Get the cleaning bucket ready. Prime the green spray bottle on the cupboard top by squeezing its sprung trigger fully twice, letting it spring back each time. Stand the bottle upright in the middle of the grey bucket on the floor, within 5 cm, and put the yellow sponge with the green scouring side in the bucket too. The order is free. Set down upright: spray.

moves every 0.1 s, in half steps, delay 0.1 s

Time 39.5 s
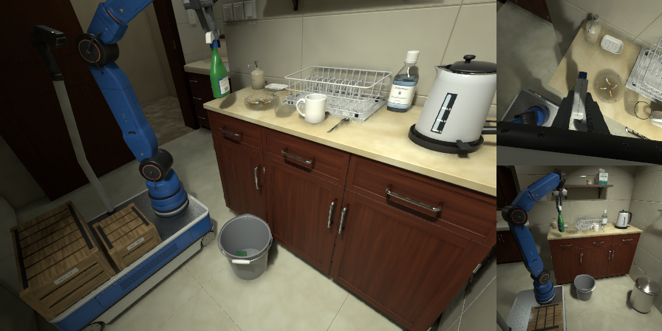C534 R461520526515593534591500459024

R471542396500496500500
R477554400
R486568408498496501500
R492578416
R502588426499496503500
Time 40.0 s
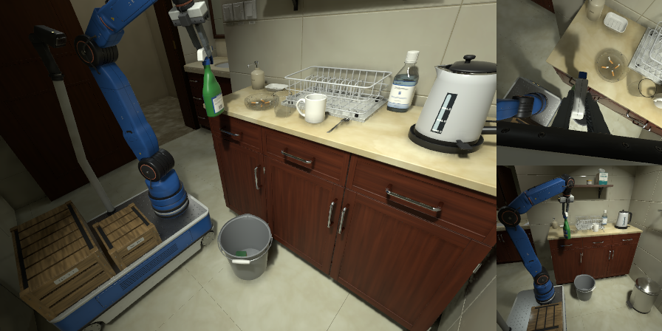C534 R455533501515593534593499463024

R506592433499496503500
R513596441499496503500
R515596447
R518600450501496502500
R518600452
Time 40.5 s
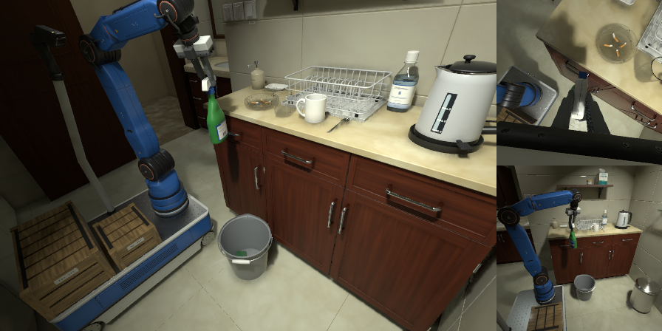C534 R458558485514593534594499465024

R522602455499496503500
R523602459499496503500
R523604461
R521602462501496502500
R521602462
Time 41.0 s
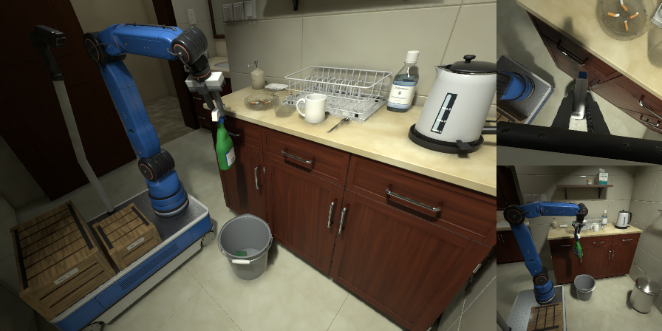C534 R464586475513593534595498468024

R524602463501496502500
R525604465501496502500
R523606467501496502500
R521606468501496502500
R522606470
